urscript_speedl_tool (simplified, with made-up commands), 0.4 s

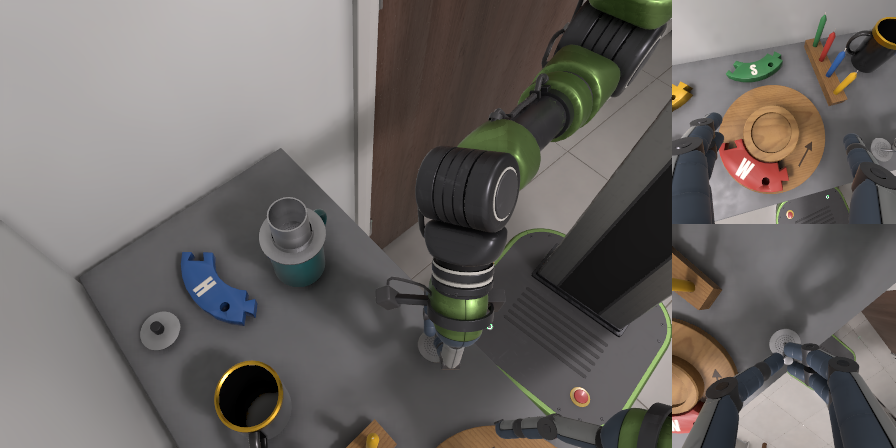R 108 602 185, 0 100 0, -1 0 100, 1, tips 0 -9 145, 12 9 146, -12 10 146. L 182 533 -1, -51 83 -24, -37 4 93, 126, tips 0 75 145, 12 -74 147, -12 -74 147. Camera 690, -3 86 50, 100 4 0

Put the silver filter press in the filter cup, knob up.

right: speedl(in_tool([0.138, 0.097, -0.130, -0.03, 0.01, 0.33]), a=5)
right: rq_move(255)
right: set_thumb([0.000, 0.000, 0.000])
right: set_index([0.000, -0.002, -0.001])
right: set_middle([0.000, -0.003, 0.000])
left: speedl(in_tool([0.000, 0.000, 0.000, 0.00, 0.00, 0.00]), a=5)
left: rq_move(0)
left: set_thumb([0.000, 0.000, 0.000])
left: set_index([0.000, 0.000, 0.000])
left: set_middle([0.000, 0.000, 0.000])
